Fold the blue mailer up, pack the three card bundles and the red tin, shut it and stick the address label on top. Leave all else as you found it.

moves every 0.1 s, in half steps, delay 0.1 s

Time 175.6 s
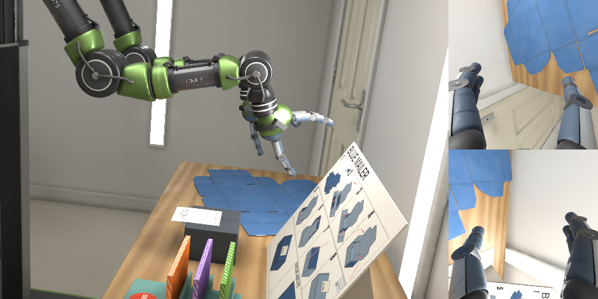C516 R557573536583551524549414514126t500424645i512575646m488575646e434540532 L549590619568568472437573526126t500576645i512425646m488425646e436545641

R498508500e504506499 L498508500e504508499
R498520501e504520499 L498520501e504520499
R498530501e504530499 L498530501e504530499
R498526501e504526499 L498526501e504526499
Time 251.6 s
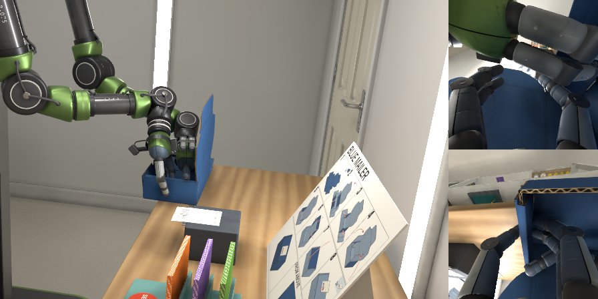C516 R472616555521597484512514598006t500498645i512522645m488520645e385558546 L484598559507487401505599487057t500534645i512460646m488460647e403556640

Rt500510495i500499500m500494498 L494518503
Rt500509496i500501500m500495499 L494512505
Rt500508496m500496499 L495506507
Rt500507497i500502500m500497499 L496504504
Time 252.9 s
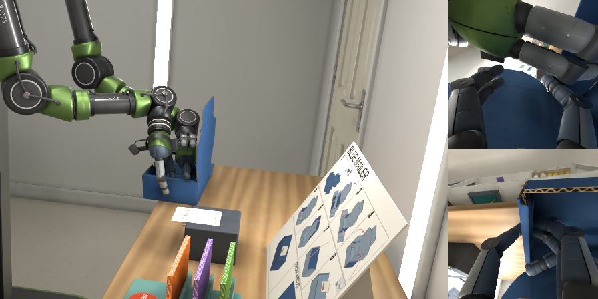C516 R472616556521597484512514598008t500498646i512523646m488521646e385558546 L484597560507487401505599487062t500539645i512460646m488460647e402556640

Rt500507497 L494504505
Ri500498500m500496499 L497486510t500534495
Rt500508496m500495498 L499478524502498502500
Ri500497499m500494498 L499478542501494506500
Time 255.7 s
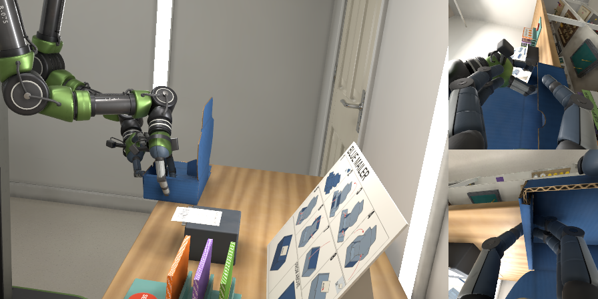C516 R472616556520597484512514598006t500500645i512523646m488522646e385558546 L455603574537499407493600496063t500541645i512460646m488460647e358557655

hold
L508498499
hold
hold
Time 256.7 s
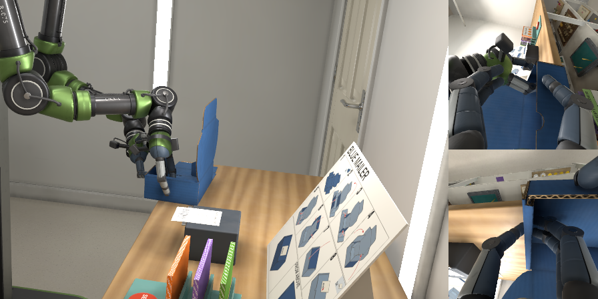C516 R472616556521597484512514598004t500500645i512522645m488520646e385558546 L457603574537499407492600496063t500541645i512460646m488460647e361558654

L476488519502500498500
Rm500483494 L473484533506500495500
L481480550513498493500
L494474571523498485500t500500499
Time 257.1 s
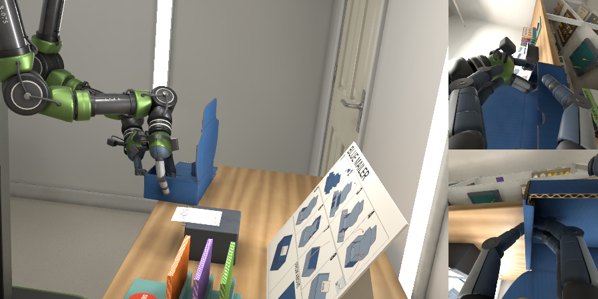C516 R472616556520597484512513598004t500500645i512522645m488520646e385558546 L454602577537500407493600497063t500541646i512460646m488460647e357557655

L510466589532496480500
L527458598540498476500
L540456594542500475500
L554464573538504478500
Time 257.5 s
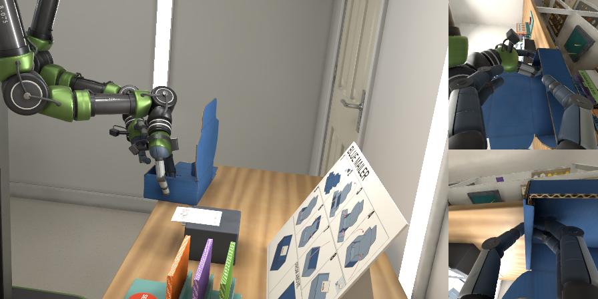C516 R472616556520597484512513598004t500500645i512522645m488520646e385558546 L455597590539511408503599513063t500541645i512460646m488460647e350555652

L565476547530508481500
L576492518517512488500
L582506491504516496500
L586514456489522505500
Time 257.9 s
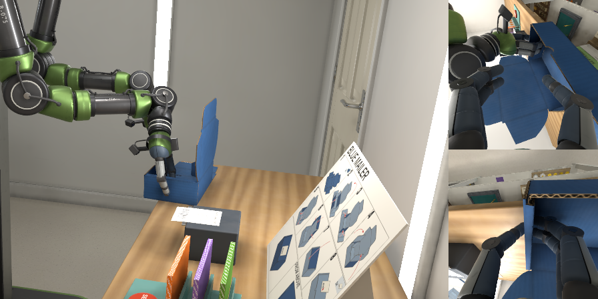C516 R472616556520597484512513598004t500500645i512522645m488520646e385558546 L465593599537523410515594530063t500541645i512460646m488460647e356557649

L586516424477528513500
L581508395468532518500
L569498378466534520500
L547484374468532518500
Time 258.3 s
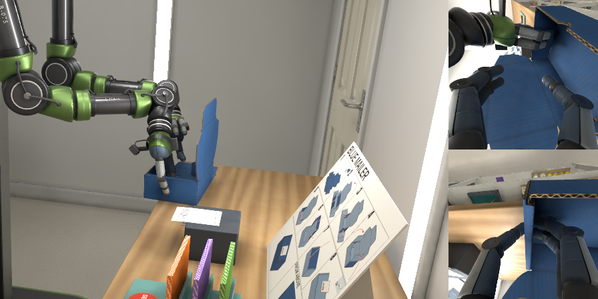C516 R472616556520597484512513598004t500500645i512522645m488520646e385558546 L479595589522515404513597518063t500541645i512460646m488460647e379560647

L525474383473528513500
L507476401479520508500
L495484416486512503500
L490498431494506503500
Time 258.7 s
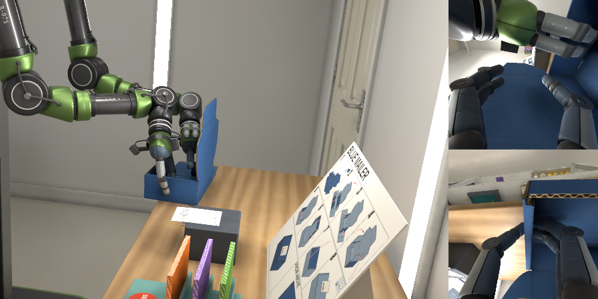C516 R472616556520597484512513598004t500500645i512522645m488520646e384558546 L485592569505499400506600499063t500541645i512460646m488460647e398558643

L488508443
L492510463
hold
L497502494
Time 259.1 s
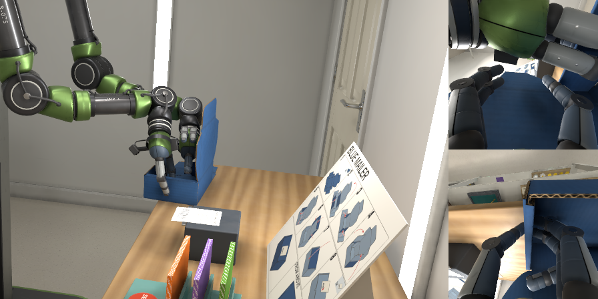C516 R472616556520597484512513598004t500500645i512522645m488520646e384558546 L484593559503496400505600497063t500541645i512460646m488460647e401557641

hold
hold
Rt500516491i500486495m500485495 L498502498504502502500
Rt500514493i500488496m500487496 L500508498508502501500
Rt500513493i500489496m500488496 L500518496508502501500
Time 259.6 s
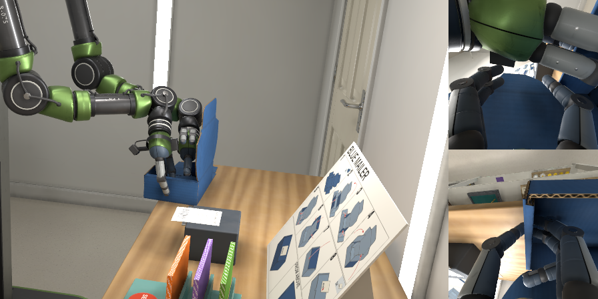C516 R472616556520597484512513598004t500500645i512522645m488520646e384558546 L484593558502497400505600497063t500541645i512460646m488460647e402557640

Rt500512494i500490497m500489497 L498528496506502501500
Rt500511494m500490497 L496534498
Ri500491497 L498532498502500500500
Rt500511495 L496526498
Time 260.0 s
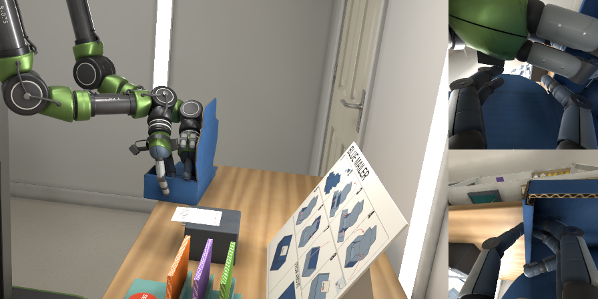C516 R472616556520597484512514598005t500499645i512522645m488520646e384558546 L484597558501501400504600501060t500537645i512460646m488460647e403556639

Rt500510495m500491497 Lt500509501
Lt500514502
Ri500492498 Lt500518502
Lt500521502
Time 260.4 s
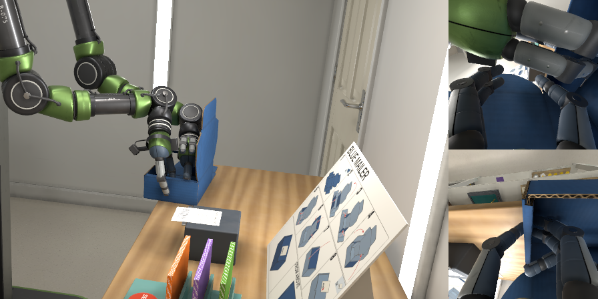C516 R472616556520597484512514598005t500499645i512522645m488520646e385558546 L484599558502501400505600501051t500529644i512460646m488460647e404556639

Rm500491498 Lt500523501
Lt500525501
Lt500527501
Lt500529500
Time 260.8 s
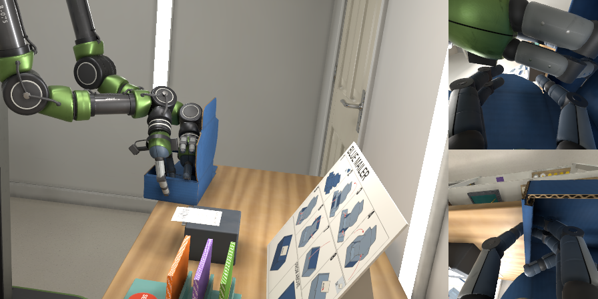C516 R472616556521597484512514598005t500499645i512522645m488520646e385558546 L484599558502501400505600501052t500530644i512460646m488460647e404556639

Lt500531499
Lt500532499
Lt500534498
L496516500t500535498
L496520498t500536497
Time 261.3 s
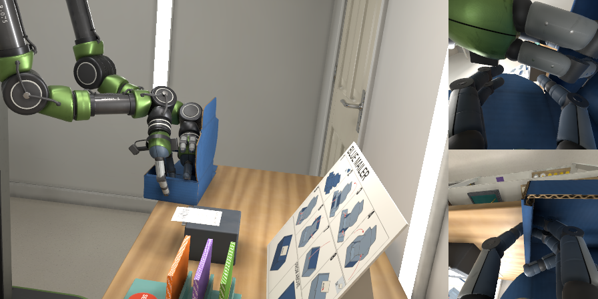C516 R472616556521597484512514598005t500499645i512522645m488520646e385558546 L484598558502501400505600501055t500532645i512460646m488460647e404556639

L498522498t500538497
Lt500539496
Lt500540496
Lt500541496
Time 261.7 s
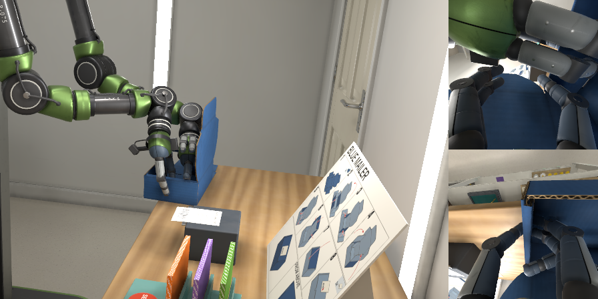C516 R472616556521597484512514598005t500499645i512522645m488520646e385558546 L484598558501500400504600500055t500533645i512460646m488460647e404556639

hold
hold
hold
L496524500
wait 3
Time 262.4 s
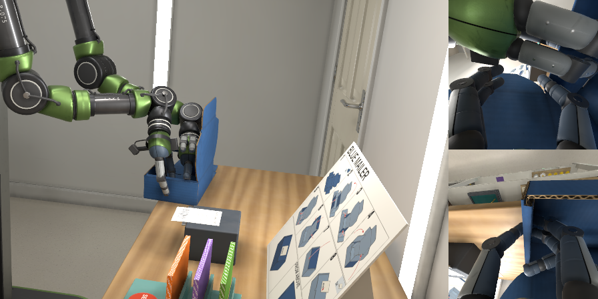C516 R472616556521597484512514598005t500499645i512522645m488520646e385558546 L484598558501500400504600500055t500533645i512460646m488460647e404556639

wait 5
L496526498
Rt500509496i500493498m500493498 L494528501
Rt500508496i500494498m500494498 L494530501
L492532501
Rt500507496 L492534501
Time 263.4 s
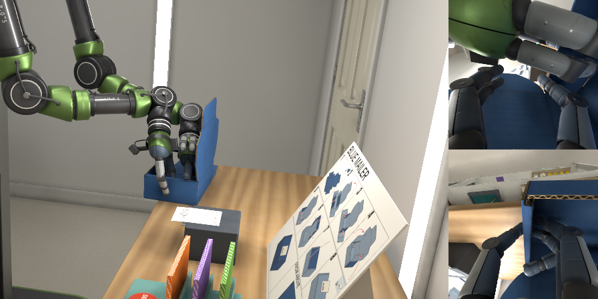C516 R472616556521597484512514598005t500499646i512522645m488520646e385558546 L484598558501500400505600500055t500532645i512460646m488460647e404556639

Rt500507497i500495498m500495498 L492534501
L492534501
hold
hold
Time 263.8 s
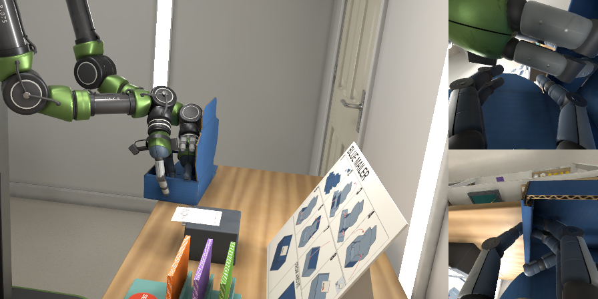C516 R472616556521597484512514598006t500498646i512522645m488520646e385558546 L484599558502499400505600500052t500530645i512460646m488460647e405556639

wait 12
Rt500506497i500497499m500496499
Rt500505498i500498500m500498500 L492530501
Rt500504498i500499500 L492528501
Ri500499500m500499500 L492524501
Ri500499500 L492522501
Rt500503498i500500501 L492520501
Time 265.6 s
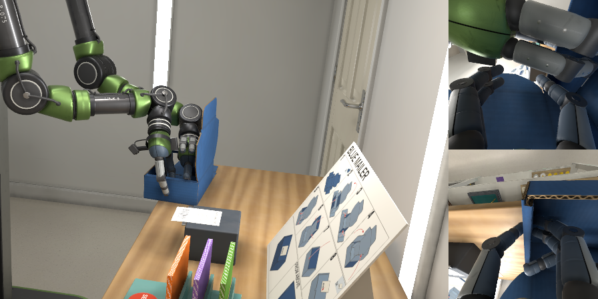C516 R472616556521597484512514598007t500498646i512523646m488521647e385558546 L484599558502500400505600500053t500530645i512460646m488460647e404556639

L492518501
Rm500499500 L492516501
Rt500503499 L492514501
Ri500500499 L492514501t500540495
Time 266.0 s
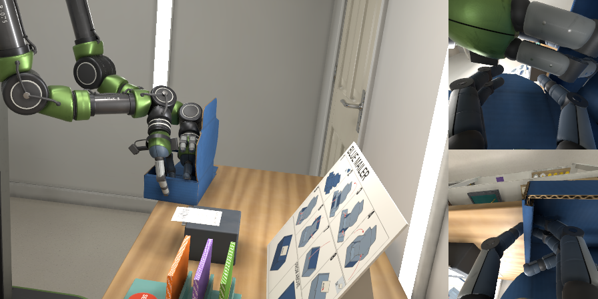C516 R472616556521597484512514598008t500498646i512524647m488521647e385558546 L484598558502500400505600500056t500533646i512460646m488460647e404556639

hold
hold
hold
Ri500499500
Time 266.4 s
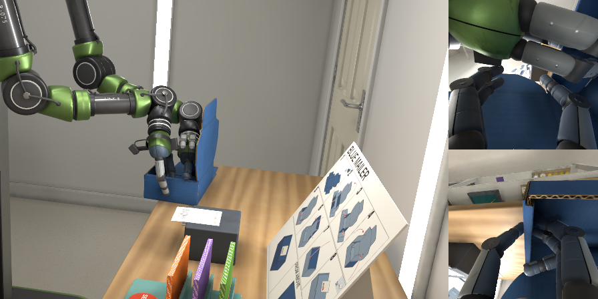C516 R472616556521597484512514598008t500498646i512524646m488522647e385558546 L484597558502500400505600500059t500537646i512460646m488460647e403556639

Rm500498499
hold
Rt500506497i500498500m500496499 L492512503
Rt500509496i500495499m500494499 L492496505
L493488507502500500500
Rt500508496i500495499m500494498 L493490511497500494500
Rm500493498 L496500519492500485500t500527495
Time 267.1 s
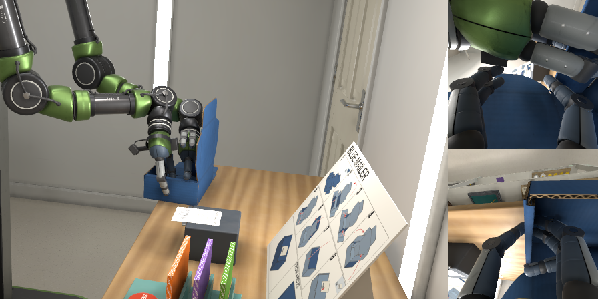C516 R472616555520597484512514598006t500500645i512523646m488521647e385558546 L484595558502500400505600500068t500546646i512460646m488460647e403556640

L497512525485500475500t500522495
L501520526487500473500t500517496
L504528522493498477500t500514497
L505534511504496481500t500510498
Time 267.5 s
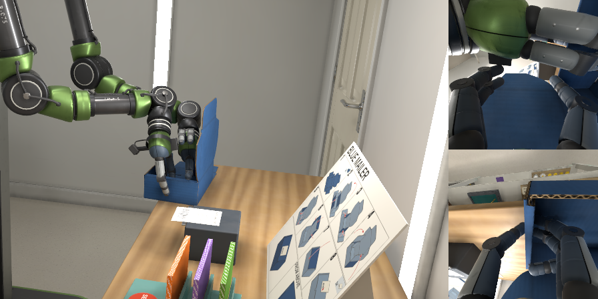C516 R472616556520597484512514598006t500500645i512523646m488521647e385558546 L484594561501492400516598493077t500554645i512460646m488460647e401557641

L508534503510494485500t500487502
L508532497517494486500t500478503
L508522495515490488500t500479502
L509512493515488490500t500487501
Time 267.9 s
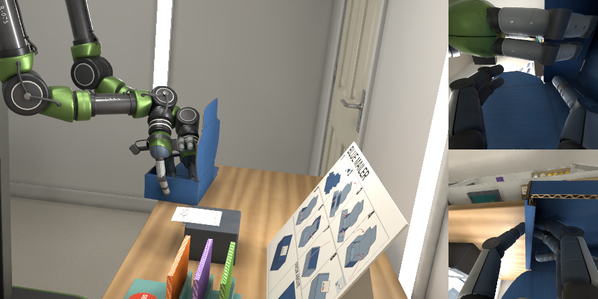C516 R472616556520597484512513598006t500500645i512523646m488521646e384558546 L485600562503496400526597497076t500554645i512460646m488460647e400557641

L509506493513488491500t500494500
L507504493509490493500
L504502496
hold
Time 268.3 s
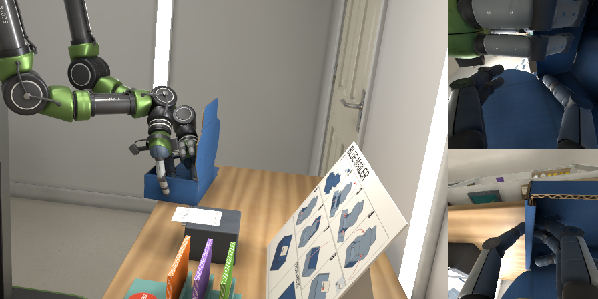C516 R472616556520597484512514598006t500500645i512523646m488521646e384558546 L487602561509504400531595506064t500541646i512460646m488460647e398558641

hold
hold
L504500500
L506500497
L508498497
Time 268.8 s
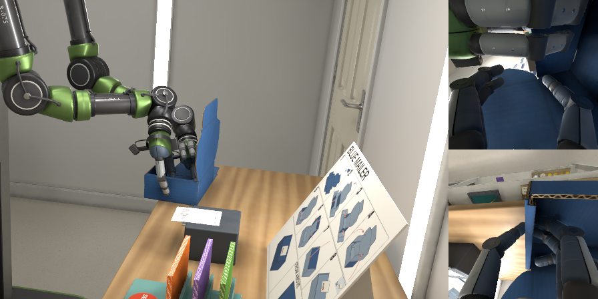C516 R472616556520597484512513598006t500500645i512523646m488521646e384558546 L488602561510504401531595507063t500541646i512460646m488460647e398558641

hold
L500500500
hold
hold
Rt500508496i500494498m500492498 L490482503
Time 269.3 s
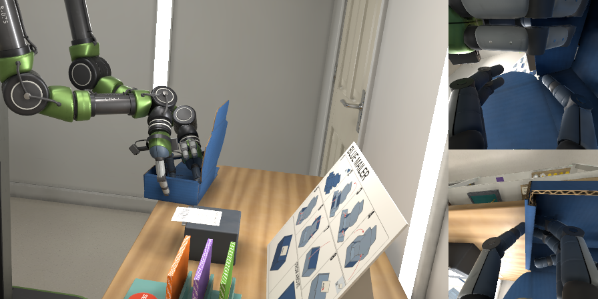C516 R472616556520597484512513598006t500500645i512523646m488521646e384558546 L489602561510504401531595507063t500541646i512460646m488460647e399557641

Rt500510494i500492497m500491497 L484464504
Rm500490497 L480454504502500502500
Ri500492498 L482456500502502504500
Rt500510495 L485468492504510514500
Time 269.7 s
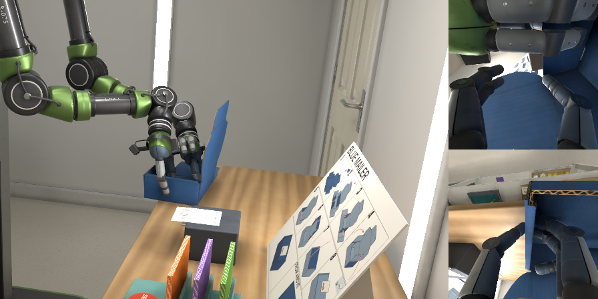C516 R472616556520597484512513598005t500500645i512523646m488521646e384558546 L487598561510505401531595508063t500541646i512460646m488460647e396558642

L490478483507516523500
L495484476507520529500
L495490476509520531500
L496498482507514523500
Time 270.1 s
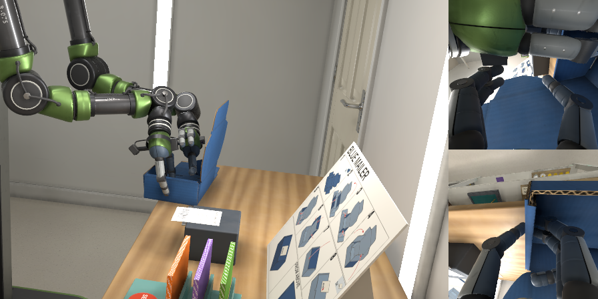C516 R472616556520597484512514598005t500500645i512523646m488520646e384558546 L485594559503509400521597509063t500541646i512460646m488460647e399557641

L495510489504510514500
L495520494
L498526496500502502500
L498530498
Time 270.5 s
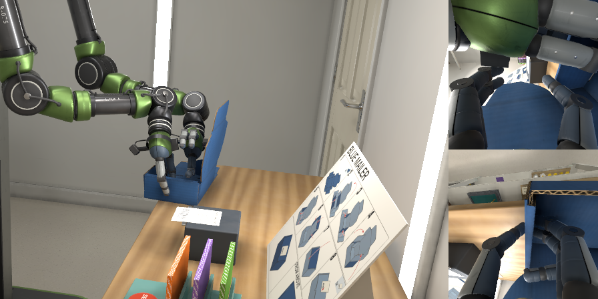C516 R472616556520597484512513598005t500500645i512523646m488521646e384558546 L485595557495511401511599510063t500541646i512460646m488460647e405556638

L498528500
L498524500
Lt500509501
Lt500514501
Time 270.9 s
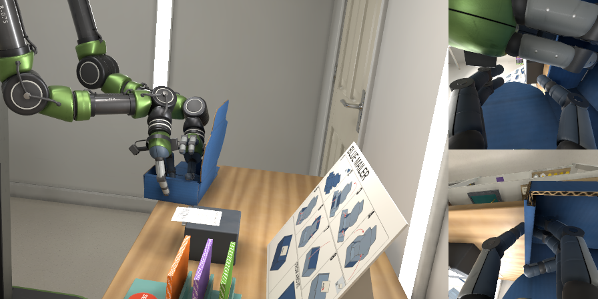C516 R472616556520597484512514598005t500499645i512523646m488520646e384558546 L485599557495511401511599510053t500531644i512460646m488460647e406555638

L496508498t500517501
Lt500520501
Lt500522501
Lt500524501
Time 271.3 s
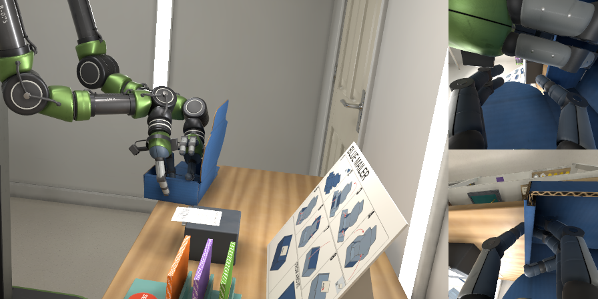C516 R472616556520597484512514598005t500499645i512523646m488520646e385558546 L485599557495511401511599510052t500530644i512460646m488460647e406555638

Lt500526501
Lt500527500
Lt500529500
Lt500530499
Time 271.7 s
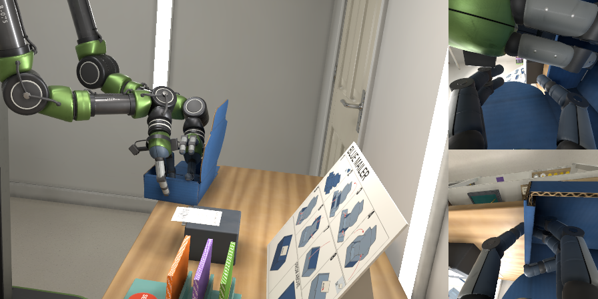C516 R472616556520597484512514598005t500499645i512523646m488520646e385558546 L485599557495511401511599510054t500532645i512460646m488460647e406555638

Lt500532499
Lt500533498
Lt500534498
Lt500535497
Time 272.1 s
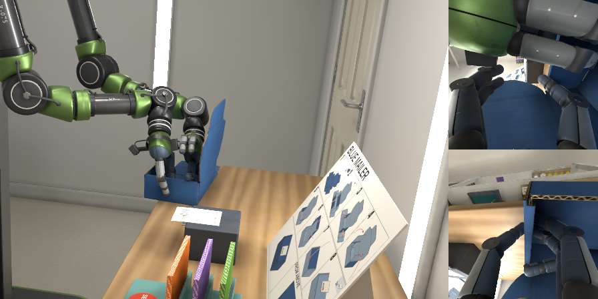C516 R472616556520597484512514598005t500500645i512523646m488521646e385558546 L485598557495511401511599510056t500534645i512460646m488460647e407555638

Lt500536496
Lt500537496
Lt500537496
Lt500537496
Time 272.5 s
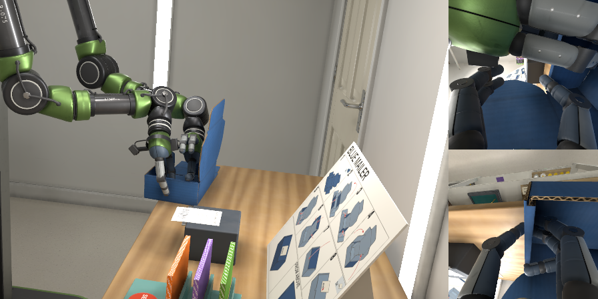C516 R472616556521597484512514598005t500500645i512523646m488521646e385558546 L485598557495511401511599510058t500536645i512460646m488460647e407555638

hold
hold
hold
L498502498
L496486500
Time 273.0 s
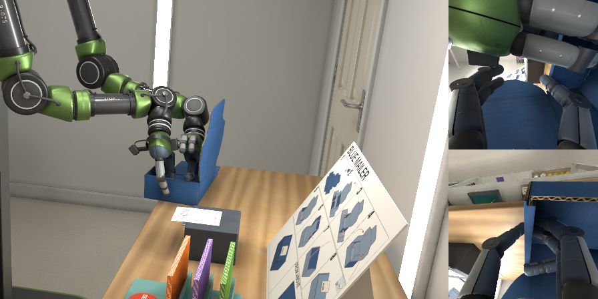C516 R472616556521597484512514598005t500500645i512523646m488521646e385558546 L485598557495511401511599510059t500537645i512460646m488460647e407555638

L497474508
L498470520
R502498498500494500500 L497470545t500524495
R506498497500488500500 L495470563t500515496
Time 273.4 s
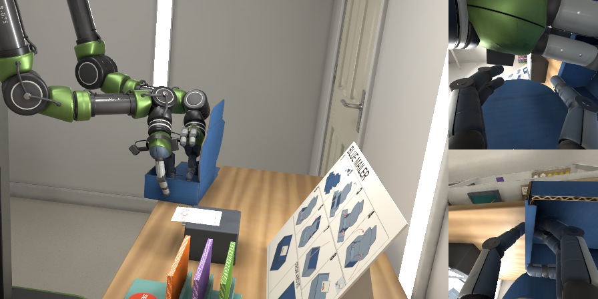C516 R472616556520597484512514598005t500500645i512523646m488521647e385558546 L485593558495511401511599510081t500559645i512460646m488460647e405556639

R508498497500486500500t500509496i500491497 L495472563t500490501
R508498497500486500500 L496476553t500475504
L497486532t500474503
R502500498500494500500 L498492516t500483501
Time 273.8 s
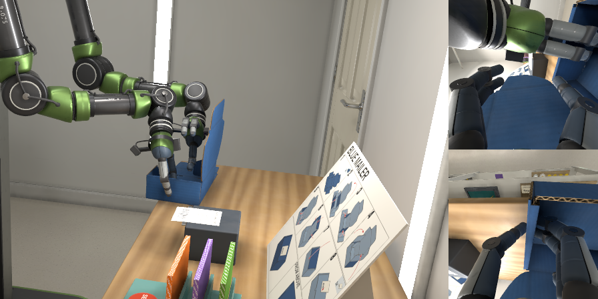C516 R474616555521597486505514599005t500500645i512524646m488521647e384558545 L484589568495511401511599511076t500554645i512460646m488460647e402557642

hold
Lt500496500
hold
hold
R498498500500498498500 L498506520502498502500
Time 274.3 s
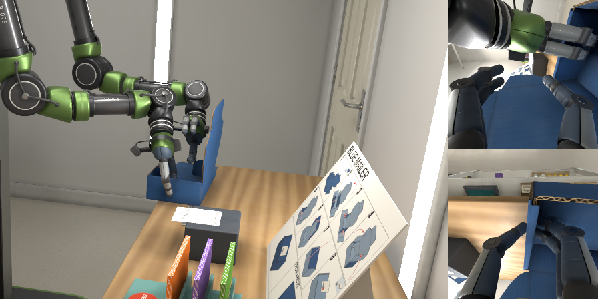C516 R474616555521597486503514599005t500500645i512524646m488521647e384558545 L484588569495511401511599511063t500541645i512460646m488460647e401557642

R498498500500496498500 L495514543505498506500
R498500500500492500500 L484520578505496508500
R498500500500490500500 L469522604507496505500
R498498500500490500500 L443514621508498501500
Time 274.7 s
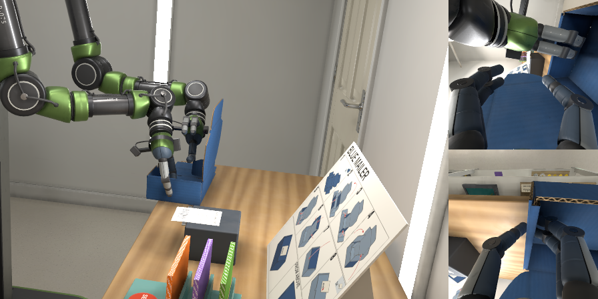C516 R474616555522597487501514599005t500500645i512524646m488520647e383558545 L484590575496513401509599512063t500541645i512460646m488460647e400557644

R498498500 L421504623510500497500
R498498500500496500500 L400494619510500495500
L392494614511500493500
R500500500500498500500 L395506604511500493500
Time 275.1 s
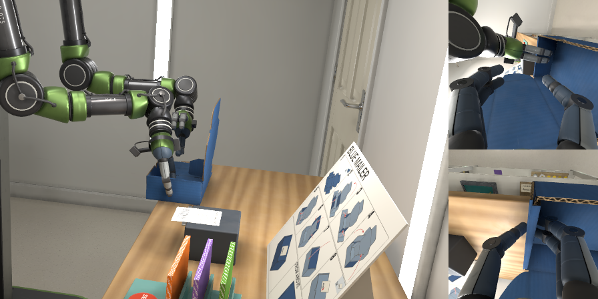C516 R474616555523597488497513599005t500500645i512524646m488520647e382558544 L473592596497518402509598518063t500541645i512460646m488460647e387559647

L407524593511500491500
L432546580513498487500
L455560569512498483500
R498498498 L478560553512498481500
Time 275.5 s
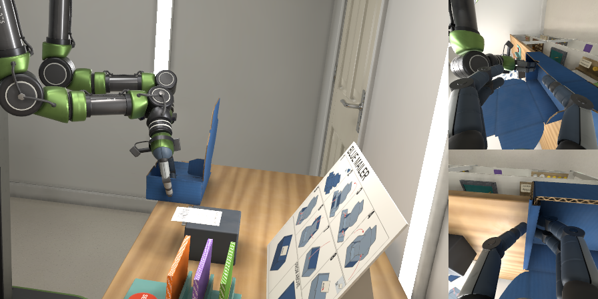C516 R474616555523597488496513599005t500500645i512524646m488520647e382558544 L458595612499525403514596524063t500541645i512460646m488460647e371559646

L492550539510498481500
L498532522
hold
hold
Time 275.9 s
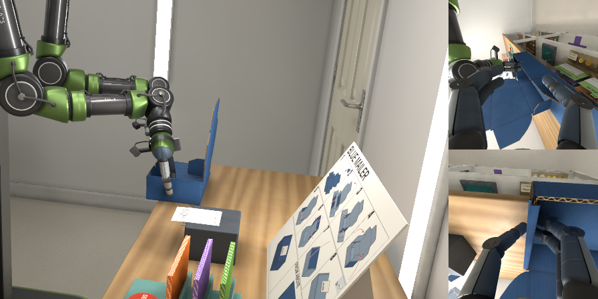C516 R474616555523597488496513599005t500500645i512524646m488520647e382558544 L455604620503530405523593530063t500541645i512460646m488460647e367559644

hold
hold
R499500506t500506497i500492498m500493498
R497502512t500502499i500497499m500497499
R498502516t500499500i500501500m500501500
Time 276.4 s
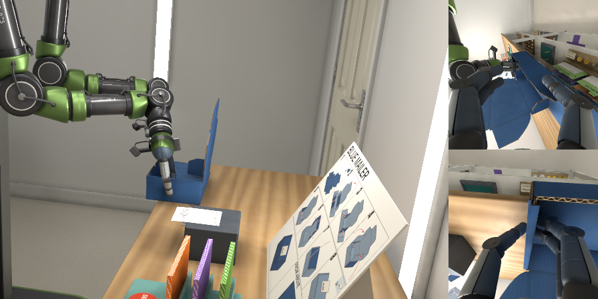C516 R474616555523597488496514599006t500500645i512524646m488520647e382558544 L455605620504530405524592530063t500541645i512460646m488460647e367559644

R498498514t500498500i500502500m500502500
R497478508t500497500i500504500m500504500
R498452504t500496500i500505500m500505500 L498498498500498500500
R500430502t500483499i500512500m500511500
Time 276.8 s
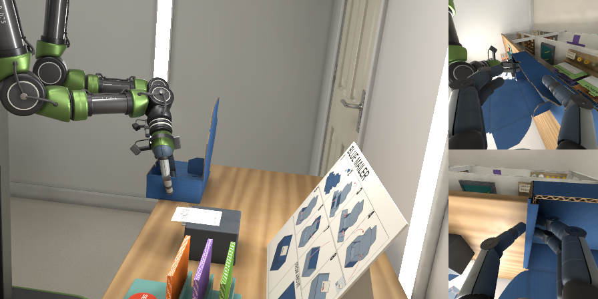C516 R474615558523597488496514599011t500496646i512527646m488523647e383558545 L455605620504530405524592530063t500541645i512460646m488460647e367559644

R500424502502498502500t500478500m500510500 L496498498500498502500
R501434508508492503500t500480500i500507500m500506500
R504452518517482508500t500488500i500500501m500499500
R507468531528470513500i500496501m500495500 L498500500
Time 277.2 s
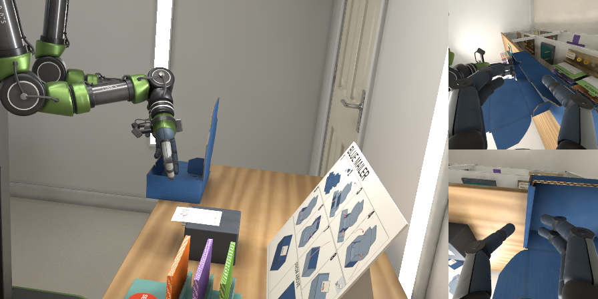C516 R474603559522597491493511599042t500475646i512536646m488533647e383558545 L455604620504530405522593531063t500541645i512460646m488460647e367559644

R512480541538456518500i500494500m500495500
R513494549546446519500i500493500m500496500
R512506551553440520500i500493500 L498498500498500502500
R509520549558438518500
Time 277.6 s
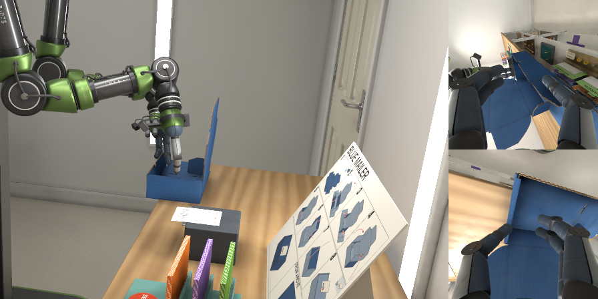C516 R476601566510598516469488594040t500472645i512530647m488527647e384558544 L455605620504530405522593531063t500541645i512460646m488460647e367559644

R507528548560438514500
R505534542559444510500 L498498498500498500500
R502536536555450506500
R499536526545464503500
